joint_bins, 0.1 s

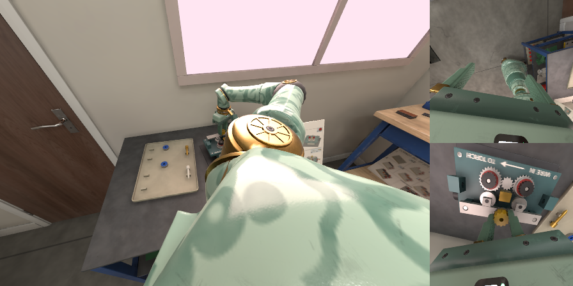R joints 103 111 -115 83 -116 86 -24, 195 -695 109, 0 0 -100, 48 88 0, 29. L joints 134 52 -110 88 159 -129 81, 467 335 424, 1 0 -100, 0 -100 0, 110. Torso joints 399. Base. Head -74 42. Camera 68 -80 592, 20 -71 -67, -96 -27 0

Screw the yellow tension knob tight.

129 128 128 128 127 129 169 0 128 128 128 128 128 128 128 255 128 128 128 128 128 128
